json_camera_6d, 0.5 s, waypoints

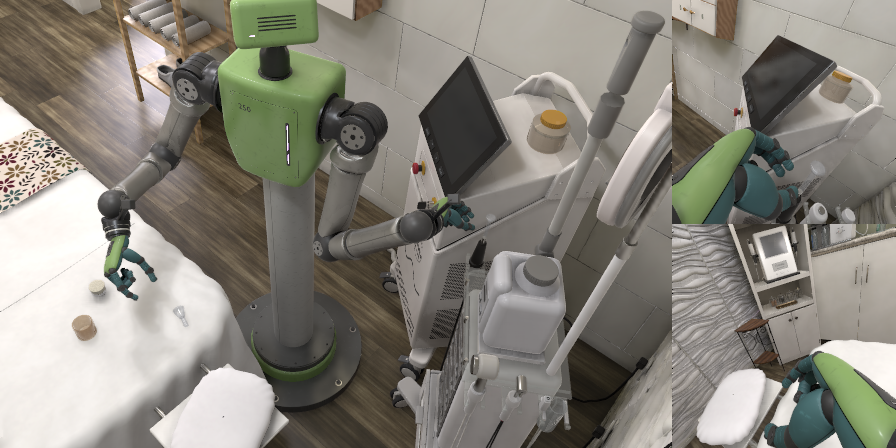R -475 154 1466, 65 73 23, -49 62 -61, 32, tips 15 14 124, 15 79 125, 6 43 74, -10 40 67, -22 39 60. L 335 -6 1502, 79 37 49, 8 73 -68, 18, tips 15 -30 124, 23 -63 125, 6 -63 126, -10 -40 66, -22 -39 59. Camera 2124, 4 -67 -74
{"right": {"position": [-0.475, 0.154, 1.466], "rotation": [0.586, -0.282, -0.760, -0.489, 0.624, -0.609], "gripper": 0.032, "thumb": [0.015, 0.014, 0.124], "index": [0.015, 0.079, 0.125], "middle": [0.006, 0.043, 0.074], "ring": [-0.010, 0.040, 0.067], "little": [-0.022, 0.039, 0.060]}, "left": {"position": [0.335, -0.006, 1.502], "rotation": [0.608, -0.575, -0.547, 0.081, 0.731, -0.678], "gripper": 0.018, "thumb": [0.015, -0.030, 0.124], "index": [0.023, -0.063, 0.125], "middle": [0.006, -0.063, 0.126], "ring": [-0.010, -0.040, 0.066], "little": [-0.022, -0.039, 0.059]}}

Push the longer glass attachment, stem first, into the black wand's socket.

{"right": {"position": [-0.475, 0.154, 1.466], "rotation": [0.586, -0.282, -0.760, -0.490, 0.624, -0.609], "gripper": 0.033, "thumb": [0.015, 0.014, 0.124], "index": [0.015, 0.080, 0.125], "middle": [0.006, 0.044, 0.075], "ring": [-0.010, 0.040, 0.067], "little": [-0.021, 0.039, 0.060]}, "left": {"position": [0.373, 0.005, 1.528], "rotation": [0.510, -0.619, -0.597, 0.081, 0.726, -0.683], "gripper": 0.018, "thumb": [0.015, -0.031, 0.124], "index": [0.023, -0.063, 0.125], "middle": [0.006, -0.064, 0.125], "ring": [-0.010, -0.040, 0.066], "little": [-0.021, -0.039, 0.059]}}
